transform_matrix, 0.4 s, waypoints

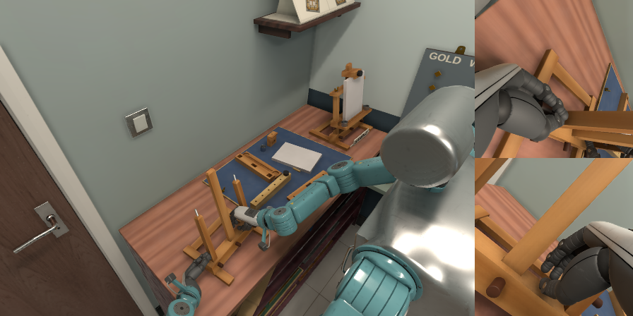R 522 127 868, 39 6 -92, 91 11 39, 6, tips 15 37 122, 24 58 125, 6 58 125. L 498 288 889, 17 -99 3, -64 -9 76, 0, tips 14 -47 121, 23 -49 122, 7 -51 121. Base. Camera 59 535 1696, 56 -53 -64, -71 -70 -6
right matrix: -0.125 0.913 0.388 0.522 0.992 0.112 0.056 0.127 0.007 0.392 -0.920 0.868; gripper: 0.006; thumb: 0.015 0.037 0.122; index: 0.024 0.058 0.125; middle: 0.006 0.058 0.125
left matrix: 0.750 -0.641 0.166 0.498 0.143 -0.088 -0.986 0.288 0.646 0.763 0.026 0.889; gripper: 0.000; thumb: 0.014 -0.047 0.121; index: 0.023 -0.049 0.122; middle: 0.007 -0.051 0.121
base: 0.000 0.000 0.000

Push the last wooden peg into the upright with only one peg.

right matrix: -0.127 0.920 0.370 0.519 0.992 0.118 0.047 0.125 -0.001 0.373 -0.928 0.854; gripper: 0.041; thumb: 0.014 0.002 0.126; index: 0.024 0.059 0.125; middle: 0.006 0.059 0.125
left matrix: 0.750 -0.639 0.170 0.501 0.146 -0.091 -0.985 0.281 0.645 0.764 0.025 0.887; thumb: 0.020 -0.077 0.104; index: 0.020 -0.037 0.117; middle: 0.005 -0.043 0.116
